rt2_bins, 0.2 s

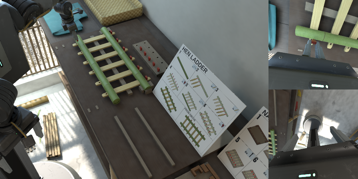R 373 -100 423, 0 0 -100, 0 -100 0, 110. L -114 705 91, 10 14 -99, 83 -56 0, 15. Base. Camera 818 -300 1092, -32 59 -74, 88 48 0

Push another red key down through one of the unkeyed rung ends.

0 128 128 128 128 128 128 0 125 127 120 128 128 128 254 128 128 128
